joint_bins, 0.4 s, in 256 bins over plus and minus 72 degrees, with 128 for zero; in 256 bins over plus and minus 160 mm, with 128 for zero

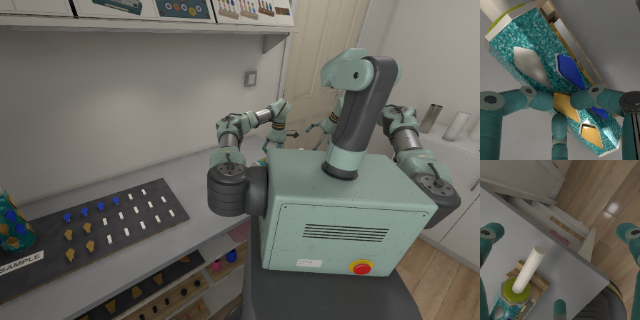R joints 102 24 -117 49 -78 70 -41, 724 -209 136, 29 24 -93, -71 -59 -38, 139, tips 0 -77 147, 67 39 146, -67 38 146. L joints 85 9 -78 64 -140 119 -133, 597 32 103, 1 -1 -100, -84 -54 0, 20, tips 0 21 132, 15 -8 132, -14 -9 132. Torso joints 334. Base. Camera -335 196 659, 84 0 -54, 3 -100 5

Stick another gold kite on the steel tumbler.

128 128 128 127 128 128 127 250 128 128 128 128 128 128 128 128 128 128 127 128 127 128 128 127 33 128 133 131 130 124 130 126 124 129 128 128 128 128
